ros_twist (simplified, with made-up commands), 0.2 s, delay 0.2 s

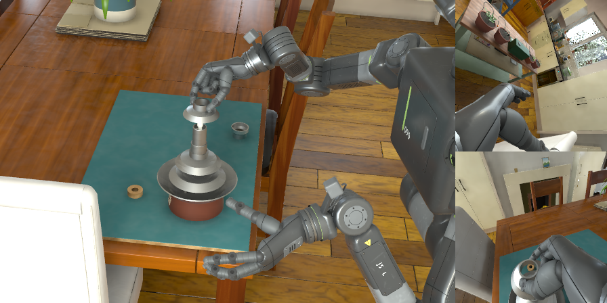R 498 -238 1076, 49 47 -73, 69 -72 0, 21, tips 17 22 124, 14 70 125, 7 45 63, -10 43 56, -22 42 51. L 521 290 1130, 90 -43 -1, -39 -83 41, 96, tips 15 12 123, 21 -106 124, 4 -106 125, -13 -107 122, -28 -104 102. Base. Camera 692 1267 1958, -14 -82 -55, -99 13 6

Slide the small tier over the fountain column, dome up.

right_twist: {linear: {x: -0.001, y: 0.004, z: -0.099}, angular: {x: -0.06, y: -0.03, z: 0.00}}
right_gripper: {position: 0.006}
right_thumb: {thumb_x: 0.000, thumb_y: 0.000, thumb_z: 0.000}
right_index: {index_x: 0.000, index_y: 0.000, index_z: 0.000}
right_middle: {middle_x: 0.000, middle_y: 0.000, middle_z: 0.000}
right_ring: {ring_x: 0.000, ring_y: 0.000, ring_z: 0.000}
right_little: {little_x: 0.000, little_y: 0.000, little_z: 0.000}
left_twist: {linear: {x: 0.000, y: 0.000, z: 0.000}, angular: {x: 0.00, y: 0.00, z: 0.00}}
left_gripper: {position: 0.096}
left_thumb: {thumb_x: 0.000, thumb_y: 0.000, thumb_z: 0.000}
left_index: {index_x: 0.000, index_y: 0.000, index_z: 0.000}
left_middle: {middle_x: 0.000, middle_y: 0.000, middle_z: 0.000}
left_ring: {ring_x: 0.000, ring_y: 0.000, ring_z: 0.000}
left_little: {little_x: 0.000, little_y: 0.000, little_z: 0.000}
cmd_vel: {linear: {x: 0.000, y: 0.000}, angular: {z: 0.00}}
